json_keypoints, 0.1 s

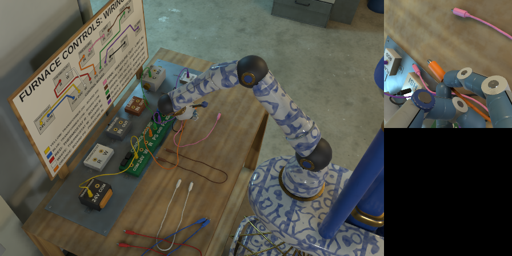R 545 -132 940, -7 -66 -75, 5 75 -66, 13, tips 0 28 102, 8 -1 142, -7 -2 142. Base. Camera 127 798 2071, 26 -58 -77, -91 -42 1
{"arm": {"points": [553.0, -53.2, 1030.1, 544.3, -144.4, 950.8, 546.1, -119.5, 929.0], "thumb": [0.0, 28.2, 102.2], "index": [7.8, -1.0, 142.2], "middle": [-7.5, -1.6, 142.0]}, "base": [0.0, 0.0, 0.000]}

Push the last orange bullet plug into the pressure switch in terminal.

{"arm": {"points": [562.5, -43.7, 1048.8, 567.3, -132.0, 966.0, 558.6, -107.4, 945.8], "thumb": [0.0, 28.3, 102.2], "index": [-7.1, -2.3, 134.1], "middle": [6.5, -2.7, 134.9]}}
